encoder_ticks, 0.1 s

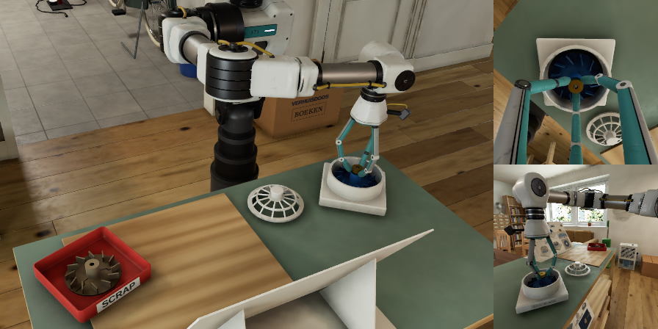R joints 107 7 -95 92 -81 86 -32, 445 137 77, 1 0 -100, 43 -90 0, 21, tips 0 -17 199, 15 8 200, -14 9 199. Torso joints 258. Camera 1292 -591 826, -73 36 -58, 40 91 6
3264,2130,970,3096,1126,3028,1690,21,0,-17,199,15,8,200,-14,9,199,258

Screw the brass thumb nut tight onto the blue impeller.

3281,2132,949,3098,1146,3007,2048,7,0,1,193,-12,-5,189,8,-6,189,258
